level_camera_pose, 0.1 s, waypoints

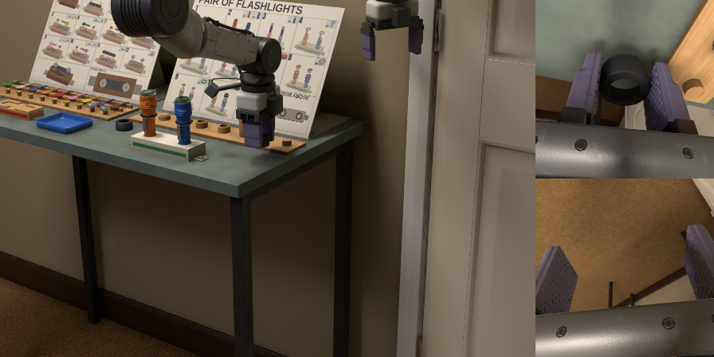R 250 402 1776, 3 100 1, 94 -3 35, 94. L -24 565 1707, 0 100 1, 48 -1 88, 39. Base. Camera 609, 0 36 93, 100 1 0
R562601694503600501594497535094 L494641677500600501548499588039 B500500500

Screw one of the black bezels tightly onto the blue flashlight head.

R562601694502600501594498535094 L484626678500600506488494599000
